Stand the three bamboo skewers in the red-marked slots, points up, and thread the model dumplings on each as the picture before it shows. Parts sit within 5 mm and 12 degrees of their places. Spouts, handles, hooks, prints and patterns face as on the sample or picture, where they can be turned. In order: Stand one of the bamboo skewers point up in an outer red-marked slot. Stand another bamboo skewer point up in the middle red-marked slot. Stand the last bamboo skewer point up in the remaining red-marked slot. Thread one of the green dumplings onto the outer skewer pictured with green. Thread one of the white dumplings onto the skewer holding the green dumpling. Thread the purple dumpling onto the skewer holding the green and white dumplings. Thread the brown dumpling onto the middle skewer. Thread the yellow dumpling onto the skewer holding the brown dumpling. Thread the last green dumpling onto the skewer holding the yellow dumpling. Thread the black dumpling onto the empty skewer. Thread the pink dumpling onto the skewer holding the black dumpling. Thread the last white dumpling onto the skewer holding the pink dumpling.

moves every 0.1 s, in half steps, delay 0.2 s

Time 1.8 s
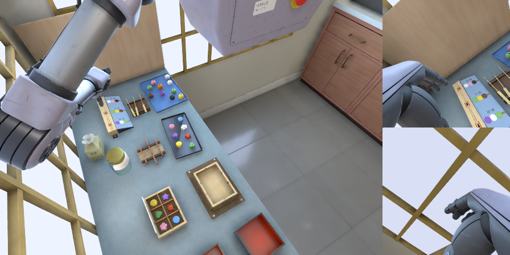C553 R553632559500600500453500588096t515488623i526605624m505606625r484606622l460602603e586601462 L405644400500600500547500412096t515512623i526395624m505394625r484394622l460398603e428570301

hold
B496499500
B486496500
B472493500
B459490500
B448487500
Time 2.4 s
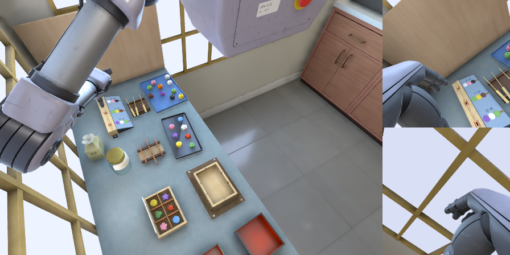C553 R557632555500600500453500588096t515488623i526605624m505606625r484606622l460602603e589601458 L408644396500600500547500412096t515512623i526395624m505394625r484394622l460398603e432570296

B443486500
B442485500
B444486500
B449487501
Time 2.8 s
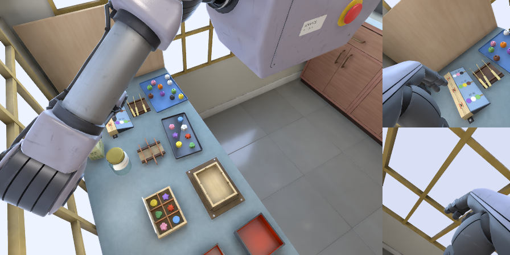C553 R573632537500600500453500588096t515488623i526605624m505606625r484606622l460602603e606601440 L425644377500600500547500412096t515512623i526395624m505394625r484394622l460398603e448570278

B458489501
B470492500
B485496499
B496498501
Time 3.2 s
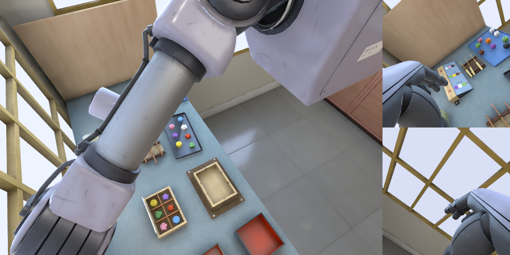C553 R587632522500600500453500588096t515488623i526605624m505606625r484606622l460602603e619601425 L439644362500600500547500412096t515512623i526395624m505394625r484394622l460398603e462570264

B500497506
B499493513
B497487520
B496482527
